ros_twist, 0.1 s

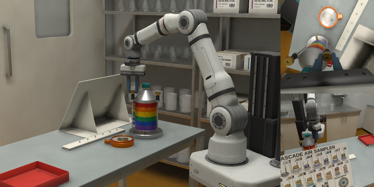R 166 -544 222, 1 0 -100, 75 -66 1, 26. Base. Camera 1144 1181 621, -50 -84 -20, -86 51 0

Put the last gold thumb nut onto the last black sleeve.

twist: {linear: {x: 0.002, y: 0.004, z: 0.000}, angular: {x: 0.05, y: 0.02, z: -2.22}}
gripper: {position: 0.016}
cmd_vel: {linear: {x: 0.000, y: 0.000}, angular: {z: 0.00}}
